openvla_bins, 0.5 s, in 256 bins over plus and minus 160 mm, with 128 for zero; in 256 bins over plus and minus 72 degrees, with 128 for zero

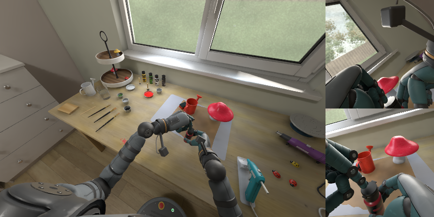R 139 146 562, -51 5 86, 74 -48 47, 27, tips 17 23 125, 25 65 126, 7 65 125, -10 43 56, -22 42 51. L 133 86 515, 62 33 71, -69 67 29, 0, tips 21 -44 80, 20 -39 121, 6 -44 75, -10 -40 67, -22 -39 60. Camera 593, 0 -69 -72

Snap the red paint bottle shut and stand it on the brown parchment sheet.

153 81 165 127 145 142 33 128 128 128 128 128 128 128 128 128 128 128 128 128 128 128 70 82 117 128 113 112 0 128 128 128 126 122 131 128 128 128 128 128 128 128 128 128
